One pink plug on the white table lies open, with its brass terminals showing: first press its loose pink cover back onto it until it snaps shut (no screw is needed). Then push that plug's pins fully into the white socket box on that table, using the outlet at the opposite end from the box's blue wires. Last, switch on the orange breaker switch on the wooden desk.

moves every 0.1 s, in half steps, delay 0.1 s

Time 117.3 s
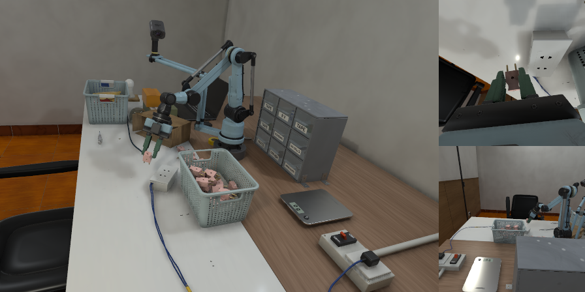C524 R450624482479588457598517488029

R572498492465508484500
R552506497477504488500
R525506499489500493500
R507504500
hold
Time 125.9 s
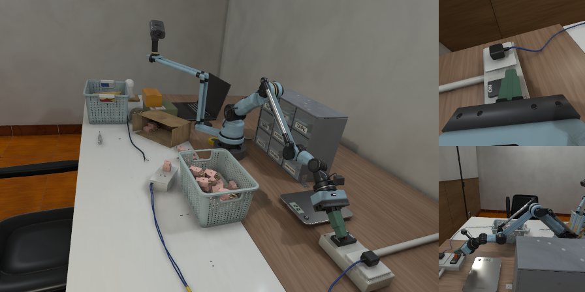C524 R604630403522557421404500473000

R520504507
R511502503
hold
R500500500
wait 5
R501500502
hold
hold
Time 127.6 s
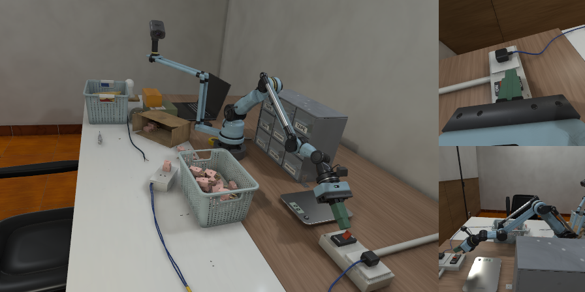C524 R604622406523557421404500473000

R481438551500500500540
R485454549500500500540
R488468539500500500540
R493484523
hold
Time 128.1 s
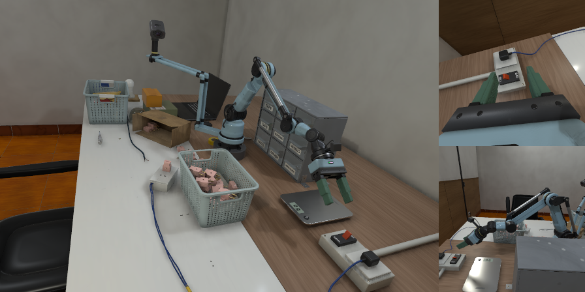C524 R600609417523558421404500472067

hold
hold
R500500500
hold
hold
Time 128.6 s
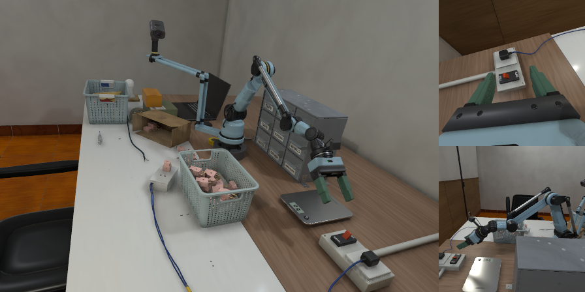C524 R600609417523558421404500473071

hold
hold
hold
hold
hold
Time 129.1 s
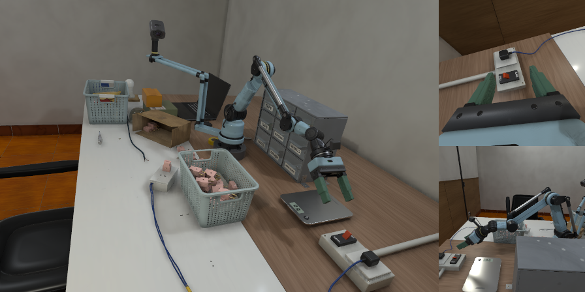C524 R600609417523558421404500473071

done
